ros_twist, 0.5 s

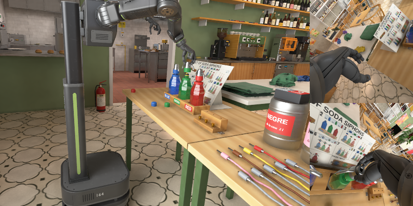R 544 -240 1019, 1 0 -100, 90 -43 1, 25, tips 12 19 104, 20 57 105, 5 57 105, -9 36 47, -18 35 43. L 543 300 1205, 0 -1 -100, -90 44 0, 44, tips 13 -11 104, 20 -68 106, 6 -67 105, -9 -34 56, -18 -33 50. Base. Camera -160 -1330 1123, 40 88 -28, 92 -40 5

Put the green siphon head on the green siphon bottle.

right_twist: {linear: {x: 0.001, y: -0.001, z: -0.023}, angular: {x: 0.00, y: 0.00, z: 0.00}}
right_gripper: {position: 0.010}
right_thumb: {thumb_x: 0.000, thumb_y: 0.000, thumb_z: 0.000}
right_index: {index_x: 0.000, index_y: 0.000, index_z: 0.000}
right_middle: {middle_x: 0.000, middle_y: 0.000, middle_z: 0.000}
right_ring: {ring_x: 0.000, ring_y: 0.000, ring_z: 0.000}
right_little: {little_x: 0.000, little_y: 0.000, little_z: 0.000}
left_twist: {linear: {x: 0.000, y: 0.000, z: 0.000}, angular: {x: 0.00, y: 0.00, z: 0.00}}
left_gripper: {position: 0.044}
left_thumb: {thumb_x: 0.000, thumb_y: 0.000, thumb_z: 0.000}
left_index: {index_x: 0.000, index_y: 0.000, index_z: 0.000}
left_middle: {middle_x: 0.000, middle_y: 0.000, middle_z: 0.000}
left_ring: {ring_x: 0.000, ring_y: 0.000, ring_z: 0.000}
left_little: {little_x: 0.000, little_y: 0.000, little_z: 0.000}
cmd_vel: {linear: {x: 0.000, y: 0.000}, angular: {z: 0.000}}
